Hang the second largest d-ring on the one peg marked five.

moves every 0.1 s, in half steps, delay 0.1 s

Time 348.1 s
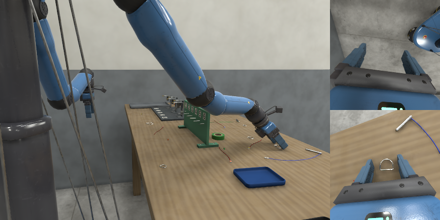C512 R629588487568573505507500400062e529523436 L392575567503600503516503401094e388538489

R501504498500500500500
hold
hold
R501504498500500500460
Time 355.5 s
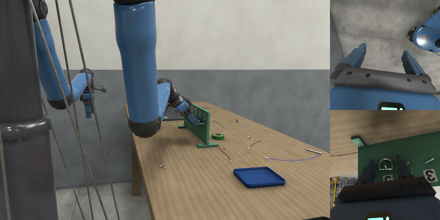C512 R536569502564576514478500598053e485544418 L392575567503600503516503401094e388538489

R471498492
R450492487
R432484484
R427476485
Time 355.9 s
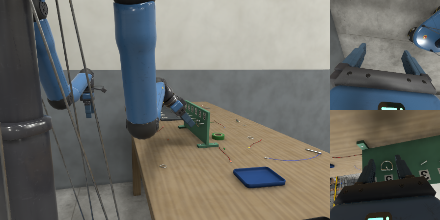C512 R528568500564576514478500598053e483545416 L392575567503600503516503401094e388538489

R430466483
R442464487500500500500
R459470491
R477480494
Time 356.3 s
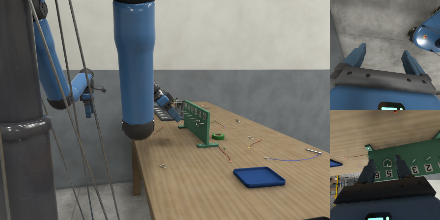C512 R515561497564575515478500598053e481545414 L392575567503600503516503401094e388538489

hold
hold
hold
hold
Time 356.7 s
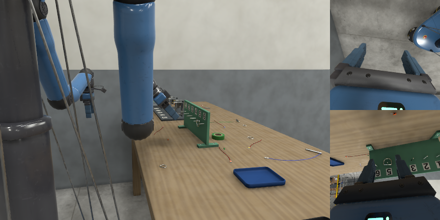C512 R512559497564575514478500598053e480545414 L392575567503600503516503401094e388538489

R500498500
hold
hold
hold
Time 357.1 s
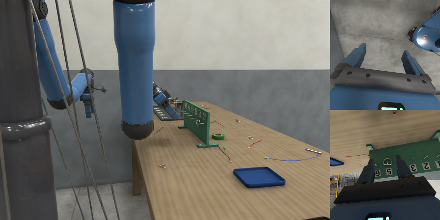C512 R512559497564575514478500598053e480545415 L392575567503600503516503401094e388538489

hold
hold
hold
hold
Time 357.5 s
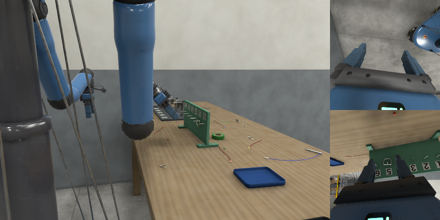C512 R512559497564575514478500598053e480545415 L392575567503600503516503401094e388538489

done
